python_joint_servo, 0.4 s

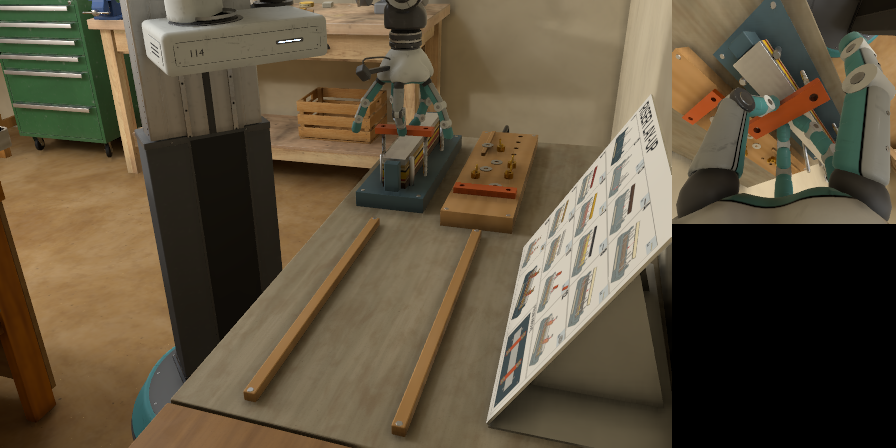R joints -49 26 129 -1 25 -85, 323 300 98, 1 -1 -100, -71 71 -1, 24, tips 0 -22 146, 89 -29 145, 12 15 145, -11 15 145, -89 -29 145. Torso joints 815. Camera 1382 -328 491, -82 37 -44, 43 90 -5
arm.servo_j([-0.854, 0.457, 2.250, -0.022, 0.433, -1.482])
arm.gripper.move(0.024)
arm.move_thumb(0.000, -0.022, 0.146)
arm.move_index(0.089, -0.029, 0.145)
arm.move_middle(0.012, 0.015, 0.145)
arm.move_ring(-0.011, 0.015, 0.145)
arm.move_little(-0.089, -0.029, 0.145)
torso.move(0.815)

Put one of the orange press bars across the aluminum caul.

arm.servo_j([-0.854, 0.513, 2.240, -0.025, 0.387, -1.479])
arm.gripper.move(0.009)
arm.move_thumb(0.000, -0.010, 0.140)
arm.move_middle(0.014, 0.007, 0.143)
arm.move_ring(-0.012, 0.006, 0.142)
arm.move_little(-0.088, -0.029, 0.145)
